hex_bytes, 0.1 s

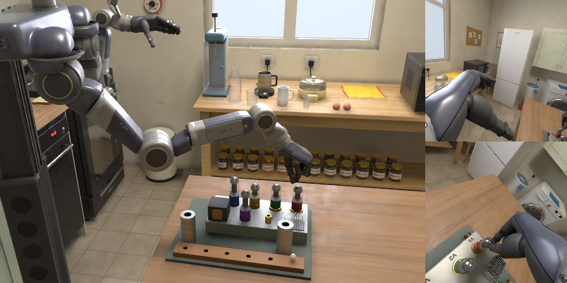R 237 629 1081, -1 100 -1, 99 1 12, 0, tips 13 40 125, 17 51 126, 7 44 73, -10 41 64, -22 39 58. L -176 285 1520, 68 55 -50, -73 38 -57, 96, tips 15 12 123, 21 -106 124, 4 -106 125, -13 -107 122, -28 -104 102. Base. Camera 797, -1 42 91, 100 2 0

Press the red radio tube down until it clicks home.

7FB81E83C800800800FFF8028157F280D7F87F58007FF7D38017FF7E48017FF7F1800800800800800800000800800800800800800800800800800800800800800800800800800
